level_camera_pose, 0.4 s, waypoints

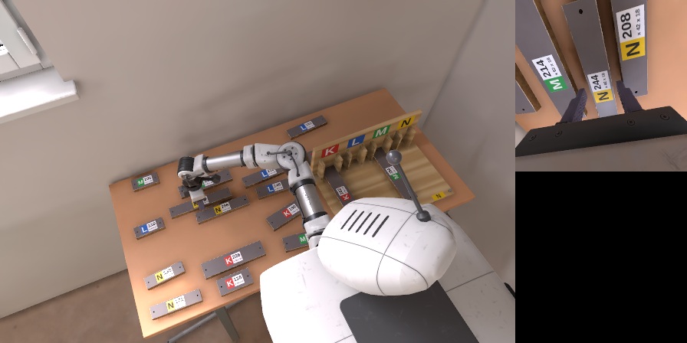R -282 1289 698, 0 100 0, 37 0 -93, 54. Base. Camera 1322, -4 84 54, 100 5 0
R429822425500600500537500407054 B500500500

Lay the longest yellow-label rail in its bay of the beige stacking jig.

R429827425500600500537500407014
